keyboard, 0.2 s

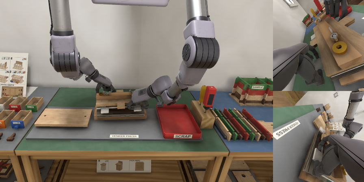R 31 531 881, -5 91 42, -100 -6 1, 20, tips 15 23 109, 23 71 110, 5 45 63, -12 43 55, -28 40 51. L -158 534 1017, -1 100 8, -96 1 -27, 20, tips 15 -23 109, 23 -71 109, 5 -44 64, -12 -42 56, -28 -40 51. Base. Camera 1467, 2 44 90, 100 -5 0

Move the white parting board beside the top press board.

R> r28 x15 L> r28 x15
